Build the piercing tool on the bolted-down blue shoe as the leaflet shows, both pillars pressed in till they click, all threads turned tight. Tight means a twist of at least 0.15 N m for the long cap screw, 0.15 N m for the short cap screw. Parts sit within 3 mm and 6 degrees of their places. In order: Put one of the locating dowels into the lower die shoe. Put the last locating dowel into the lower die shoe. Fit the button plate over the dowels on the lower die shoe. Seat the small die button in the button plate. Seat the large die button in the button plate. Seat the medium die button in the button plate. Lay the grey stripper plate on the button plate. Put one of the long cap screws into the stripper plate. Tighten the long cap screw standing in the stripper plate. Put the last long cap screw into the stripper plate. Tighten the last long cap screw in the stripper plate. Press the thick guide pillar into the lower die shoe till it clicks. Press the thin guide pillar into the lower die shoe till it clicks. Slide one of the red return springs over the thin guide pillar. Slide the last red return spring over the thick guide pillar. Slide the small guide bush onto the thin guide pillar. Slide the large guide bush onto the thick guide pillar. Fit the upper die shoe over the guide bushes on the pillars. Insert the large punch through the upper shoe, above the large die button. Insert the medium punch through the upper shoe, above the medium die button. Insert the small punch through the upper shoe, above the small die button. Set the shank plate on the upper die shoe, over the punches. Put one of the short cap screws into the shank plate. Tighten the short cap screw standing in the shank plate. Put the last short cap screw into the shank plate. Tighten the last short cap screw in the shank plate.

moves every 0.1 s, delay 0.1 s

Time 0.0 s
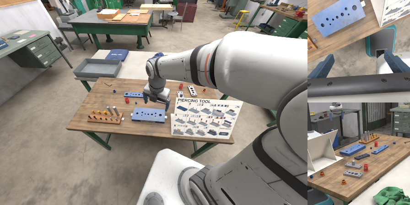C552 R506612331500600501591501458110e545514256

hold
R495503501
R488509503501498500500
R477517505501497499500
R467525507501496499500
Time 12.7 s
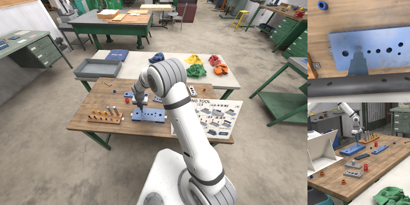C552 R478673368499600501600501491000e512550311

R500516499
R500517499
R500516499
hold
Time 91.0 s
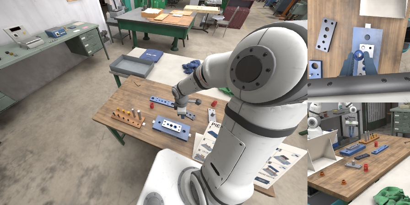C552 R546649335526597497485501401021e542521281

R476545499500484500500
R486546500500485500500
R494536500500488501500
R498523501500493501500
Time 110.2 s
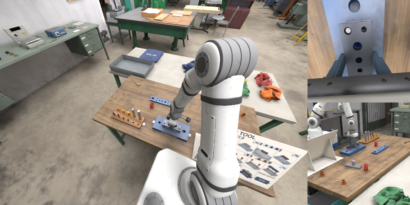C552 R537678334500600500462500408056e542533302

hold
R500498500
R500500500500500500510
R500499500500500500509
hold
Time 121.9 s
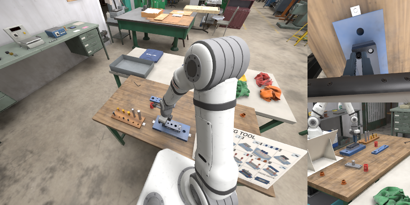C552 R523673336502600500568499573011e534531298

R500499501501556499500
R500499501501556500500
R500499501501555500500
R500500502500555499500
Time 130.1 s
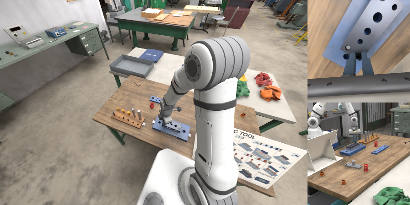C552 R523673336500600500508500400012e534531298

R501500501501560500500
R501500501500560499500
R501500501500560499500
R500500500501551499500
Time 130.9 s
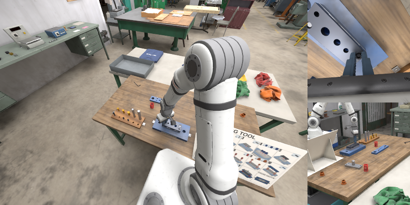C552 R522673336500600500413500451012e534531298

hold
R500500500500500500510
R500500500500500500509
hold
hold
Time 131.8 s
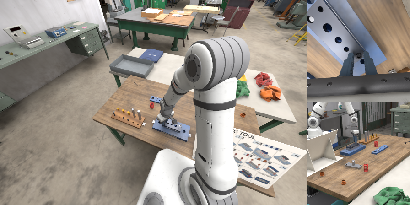C552 R522673336500600500431500428021e534531298

R501500500500444500500
R500500500499444500500
R500500500499444500500
R500500500500444501500
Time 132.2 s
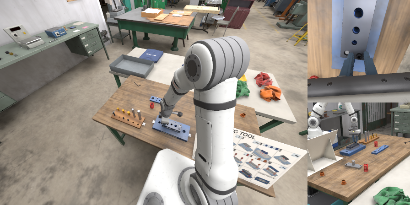C552 R522673336500600500506500400021e534531298

R500500500500444501500
R500500500500444501500
R500500500500444500500
R500500500500444500500
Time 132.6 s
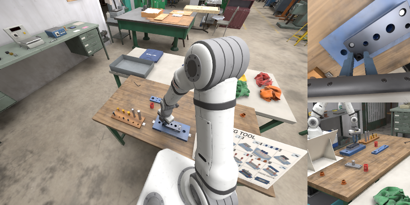C552 R523673336500600500578500437021e534531298

R500499499500444500500
R500500500499444500500
R500500500499443500500
R500500500500443501500
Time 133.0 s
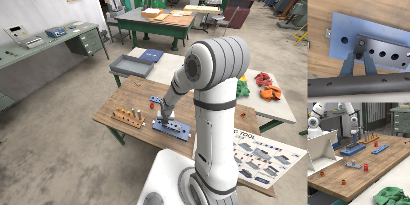C552 R522673336500600500599500515021e534531298

R500499500500444501500
R500500500500444500500
R500500500500444500500
R500500500500444501500
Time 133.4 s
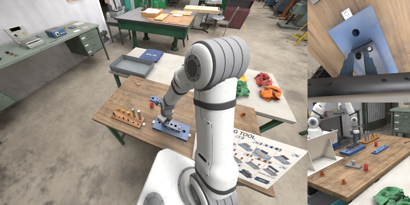C552 R522673336500600500555500583021e534531298

R501499500500444501500
R500500500500444500500
R500500500500444500500
R500500500500444500500
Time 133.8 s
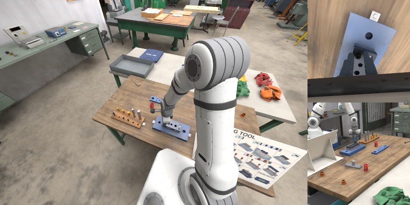C552 R522673336500600500476500597021e534531298

R500500500500444500500
R500500499500444500500
R500500500499444501500
R500499500499444501500
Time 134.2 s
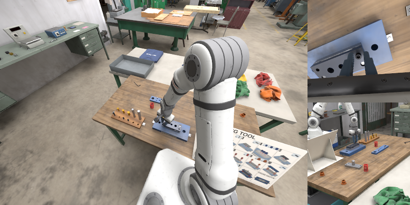C552 R523673336500600500412500548021e534531298

R500500500500452501479
R500500500500473500500
hold
hold
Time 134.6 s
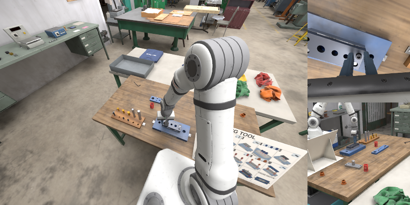C552 R523673336500600500400500495015e534531298

hold
hold
R500500500501509500500
R500500500501532500500
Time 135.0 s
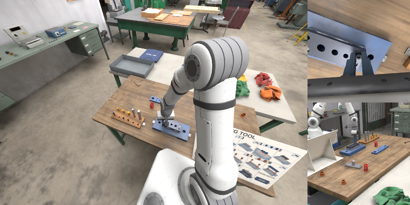C552 R523673336500600500400500497011e534531298

R500500500500551500500
R500500500500559500500
R500500500500560499500
R500500500500560499500
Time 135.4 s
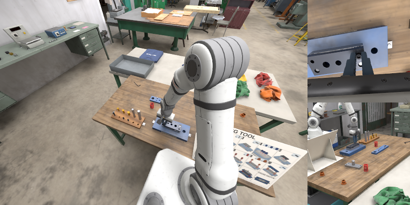C552 R523673336500600500424500565011e534531298

R500500500500560499500
R500500500500560499500
R499500500500560499500
R499500501500560500500
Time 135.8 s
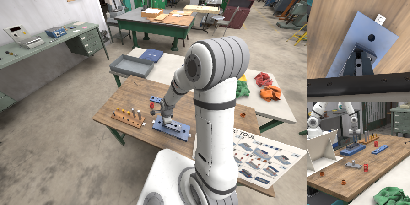C552 R523673336500600500502500600011e534531298

R499500501500560500500
R500500501501560499500
R500500501501560499500
R500500501501560500500
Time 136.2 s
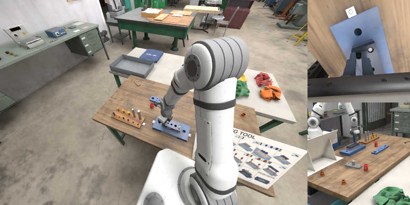C552 R523673336500600500579500562011e534531298

R500500501501560500500
R500500501500560499500
R500500501500560499500
R500500501501560499500
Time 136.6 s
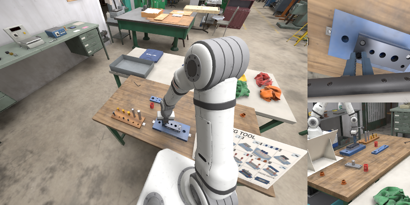C552 R523673336500600499598500478011e534531298

R500500501501560499500
R501500501500560499500
R501500501500560500500
R501500501501560499500
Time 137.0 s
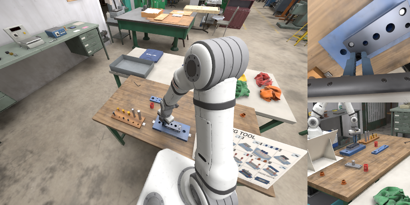C552 R522673336500600500545500411011e535531298

R501500501500560499500
R501500501500560499500
R501500501500560499500
R501500500500560499500
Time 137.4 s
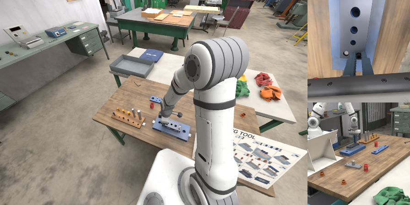C552 R522674336500600500459500409011e534531298

R501500500501550499500
R501500500500528499500
hold
hold
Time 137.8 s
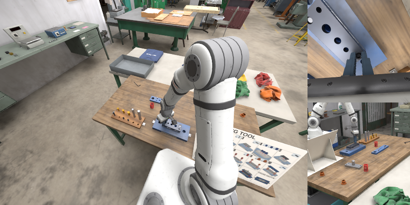C552 R522674336500600500416500446011e534531298

R501500500500500500510
hold
hold
hold
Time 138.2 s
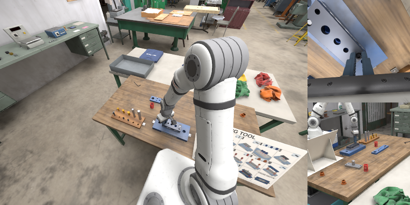C552 R523674336500600500415500447021e534531298

R500500500500498500500
R500500500500479500500
R500500500500456500500
R500499500500444500500
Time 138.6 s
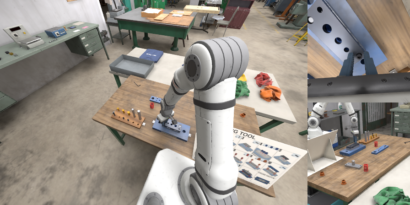C552 R523674336500600500429500430021e534531298

R500499500500441501500
R500500500500440501500
R500500500500440501500
R499500499500440500500
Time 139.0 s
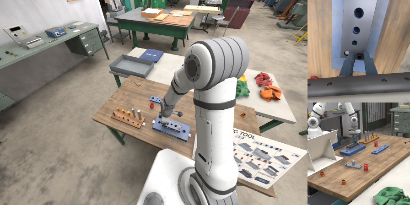C552 R523674336500600500508500400021e534531298

R500500499500441500500
R500500500499441501500
R500500500499440501500
R500500500500440500500
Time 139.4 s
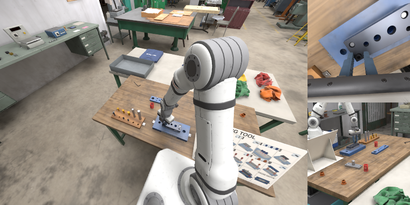C552 R523674336500600500582500442021e534531298

R500499500500440500500
R500499500500440501500
R500500500500440501500
R500500500500440500500
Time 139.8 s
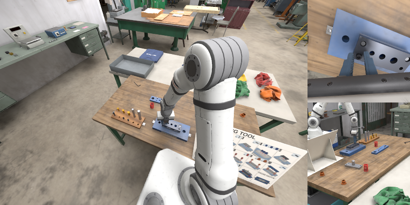C552 R523673336500600500596500527021e534531298

R500500500500440500500
R500500500500441500500
R500500500499441500500
R500500499499440500500
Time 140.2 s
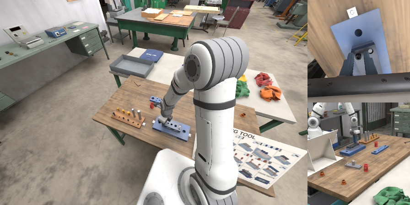C552 R522674336500600500541500591021e534531298

R500500500500440501500
R500500500500440501500
R500500500500440501500
R500500500500440501500
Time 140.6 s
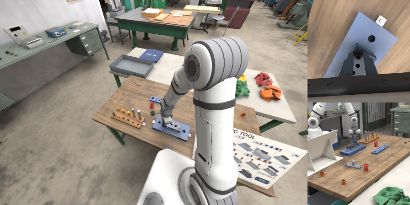C552 R522674336500600500455500589021e534531298

R500499500500440500500
R500499500500440500500
R500500500500442501479
R501500500500461501500
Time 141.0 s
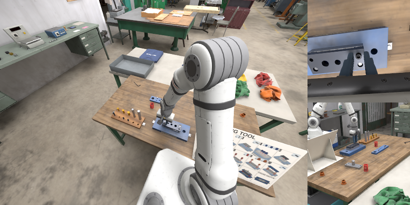C552 R522673336500600500402500521021e534531298

R501500500500484500500
hold
R500500500500501500500
R500500500500520500500
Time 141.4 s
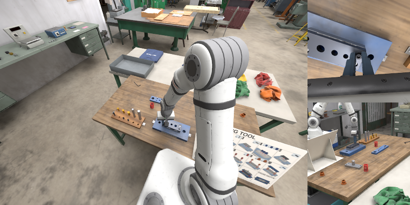C552 R523674336500600500400500497012e534531298

R500500500500544499500
R500500500500557499500
R500500500500559499500
R500500500500560499500
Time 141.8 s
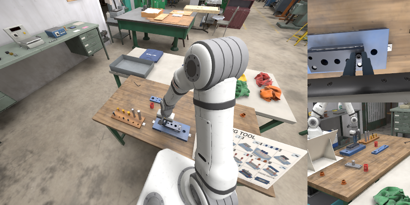C552 R523674336500600500418500557012e534531298

R500500500500560499500
R499500500500560500500
R499500500500560500500
R499500500500560499500
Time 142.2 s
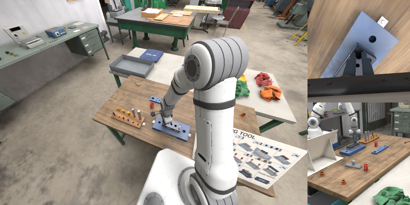C552 R523674336500600500492500600012e534531298

R499500501500560499500
R499500501500560499500
R499500501501560500500
R499500501501560500500
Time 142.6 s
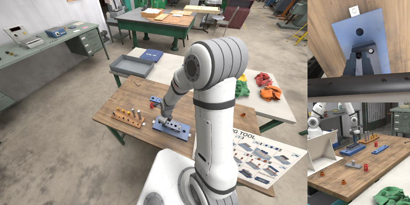C552 R523674336500600499572500569012e534531298

R500500501501560499500
R500500502500560499500
R500500502501560499500
R500500502501560499500
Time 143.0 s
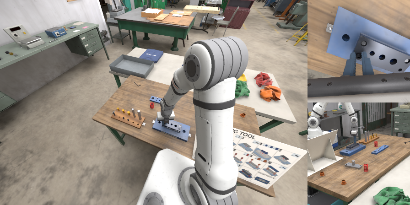C552 R523674336500600499599500488012e534531299

R500500502501560499500
R501500501501560500500
R501500501501560499500
R501500501500560499500
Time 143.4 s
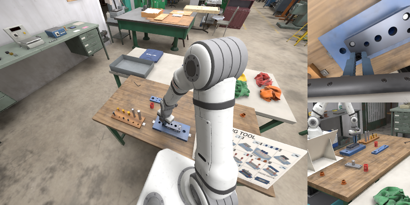C552 R522674336500600500553500415012e534531298

R501500501500559499500
R501500501501560499500
R501500501501560499500
R501500500500560499500
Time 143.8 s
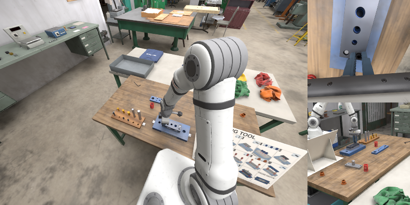C552 R522674336500600500468500405012e534531298

R501500500500558499500
R501500500500540499500
R501500500500517500500
hold
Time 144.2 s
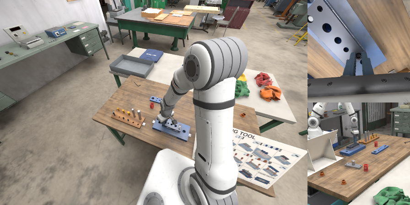C552 R522674336500600500415500447012e534531299

hold
R501500500500499500510
R501500500500499500509
hold
hold
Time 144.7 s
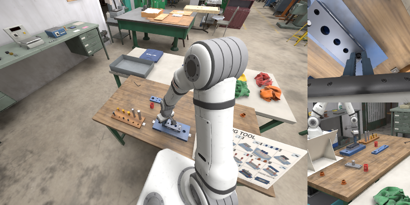C552 R523674336500600500415500447017e534531299

R500500500500498500500
R500499500500480500500
R500498500500457500500
R500499500500444500500
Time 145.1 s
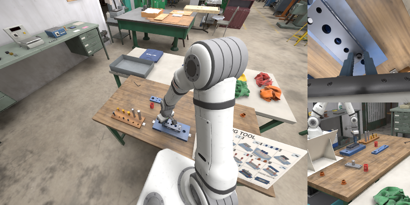C552 R523674336500600500427500431021e534531298

R499500500500440501500
R499500500500440501500
R500500500500440501500
R500499500500440500500
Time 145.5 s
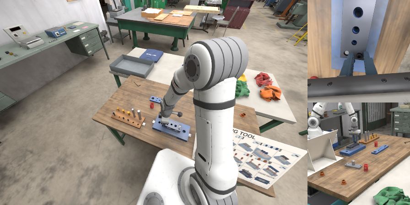C552 R522674336500600500506500400021e534531298

R500500500500440500500
R500500500500440501500
R501500499499440501500
R501499499500440500500
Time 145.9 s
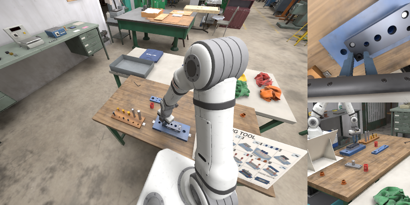C552 R523674336500600500581500442021e534531298

R500500500500440500500
R499500500500440500500
R500500500499440500500
R500500500500440501500
